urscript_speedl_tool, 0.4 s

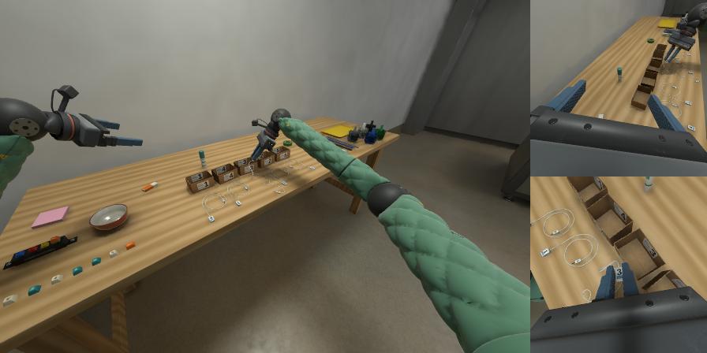R -51 373 752, -57 81 -10, -25 -6 97, 14. L -442 191 545, 37 42 83, 82 27 -50, 110. Camera 469, 0 54 84, 100 0 0

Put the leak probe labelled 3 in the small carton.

speedl(in_tool([0.020, 0.089, 0.026, 0.39, -0.14, -0.44]), a=5) # right
rq_move(255) # right
speedl(in_tool([-0.001, -0.001, 0.000, 0.00, 0.00, 0.00]), a=5) # left
rq_move(0) # left
